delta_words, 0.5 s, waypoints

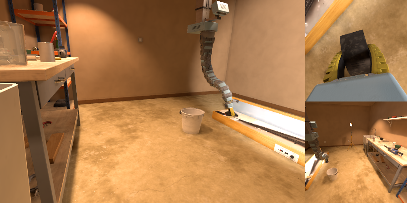R 856 601 1663, 36 93 -3, -14 2 -99, 61. Base. Camera 929, 0 27 96, 100 -2 0

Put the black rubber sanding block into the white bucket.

R left 162 up 4 away 111 tipaway 4 cw 24 tipleft 5 close 9 B500500500
